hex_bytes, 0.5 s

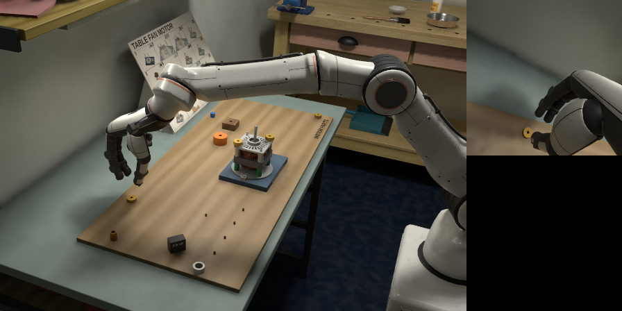R -214 674 1054, -1 100 1, -79 -2 62, 28, tips 21 42 177, 34 90 178, 9 91 178, -14 57 94, -31 56 85. Base. Camera 766, 2 50 86, 100 -4 0

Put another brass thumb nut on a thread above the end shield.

7FB7F18E2800800800CC6800800800800800800800800800800800800800800800800800800
